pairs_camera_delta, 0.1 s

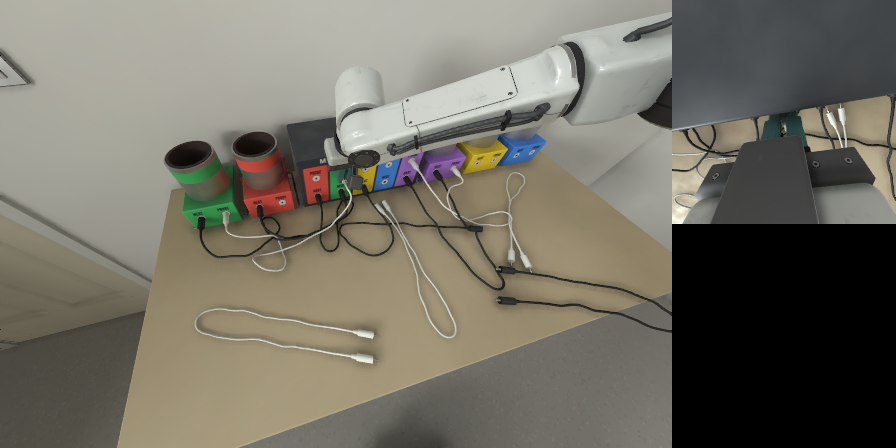R 19 -121 557, -8 29 95, 97 -22 15, 12. Base. Head -14 54. Camera 496, 0 -58 -81

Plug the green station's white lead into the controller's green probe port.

position x=+0 y=+0 z=-2 rotation rx=+0.3 ry=-0.1 rz=+0.0 grip=+11 | base forward=+0 left=+0 turn_left=+0.0 | head pan=-0.1 tilt=+0.0
